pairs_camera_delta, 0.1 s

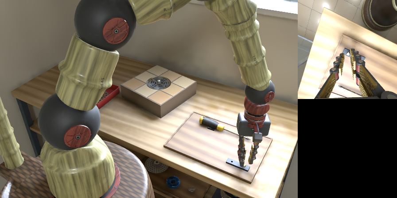R 331 201 1072, 4 82 57, -99 -2 10, 18. Base. Camera 849, -3 -82 -57

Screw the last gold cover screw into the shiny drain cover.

position x=+0 y=+2 z=+2 | base forward=+0 left=+0 turn_left=+0.0
